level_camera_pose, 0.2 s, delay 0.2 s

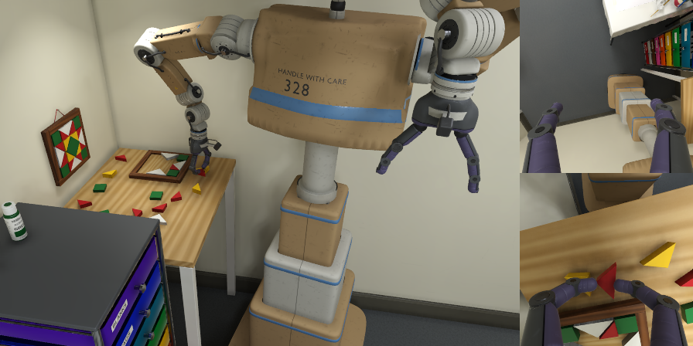R -201 808 1303, 0 100 0, -41 0 -91, 21, tips 0 -20 130, 0 17 131. L 294 360 582, 0 100 0, -93 0 36, 126, tips 0 75 146, 0 -74 147. Base. Camera 840, 1 53 85, 100 -3 0
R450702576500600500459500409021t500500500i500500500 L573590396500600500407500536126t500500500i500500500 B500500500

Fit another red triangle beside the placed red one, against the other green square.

R437697587500600500508500400007t500506498i500491496 L574590396
